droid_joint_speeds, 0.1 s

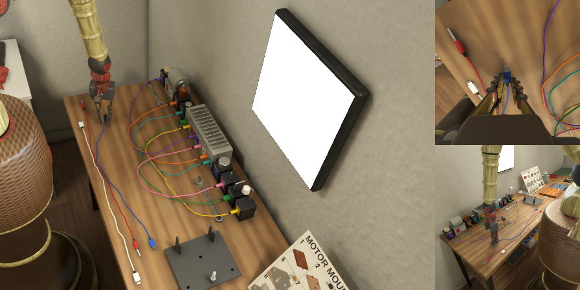R joints -28 34 39 97 0 9 -38, 446 220 36, 0 0 -100, 92 -40 0, 16. Torso joints 397. Base. Camera 199 -1050 1290, 37 57 -73, 90 -42 12

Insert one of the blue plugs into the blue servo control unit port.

[0.30, -0.34, -0.12, 0.18, -0.02, 0.25, 0.39, 1.00, 0.000, 0.000, 0.000, 0.00]
